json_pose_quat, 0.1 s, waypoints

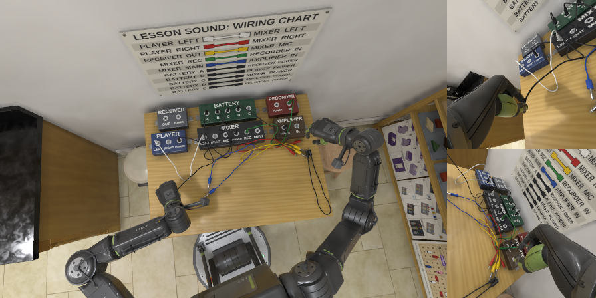R 426 -478 1073, 0 2 -100, 91 42 1, 6, tips 15 32 124, 16 62 125, 6 44 74, -10 40 66, -22 39 60. L 451 86 978, 1 16 -99, -100 -2 -1, 0, tips 14 -40 125, 16 -54 126, 6 -45 63, -10 -43 56, -22 -42 51. Base. Camera 339 -86 1965, 20 -8 -98, -38 -92 0
{"right": {"position": [0.426, -0.478, 1.073], "rotation": [0.005, -0.539, -0.842, -0.007], "gripper": 0.006, "thumb": [0.015, 0.032, 0.124], "index": [0.016, 0.062, 0.125], "middle": [0.006, 0.044, 0.074], "ring": [-0.010, 0.040, 0.066], "little": [-0.022, 0.039, 0.060]}, "left": {"position": [0.451, 0.086, 0.978], "rotation": [0.062, -0.713, 0.696, 0.053], "gripper": 0.000, "thumb": [0.014, -0.040, 0.125], "index": [0.016, -0.054, 0.126], "middle": [0.006, -0.045, 0.063], "ring": [-0.010, -0.043, 0.056], "little": [-0.022, -0.042, 0.051]}, "base": [0.000, 0.000, 0.000]}

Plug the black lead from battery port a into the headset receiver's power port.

{"right": {"position": [0.427, -0.478, 1.073], "rotation": [0.005, -0.541, -0.841, -0.009], "little": [-0.021, 0.039, 0.060]}, "left": {"position": [0.449, 0.095, 0.991], "rotation": [-0.033, -0.721, 0.691, -0.039], "thumb": [0.016, -0.059, 0.119], "index": [0.020, -0.034, 0.118]}}
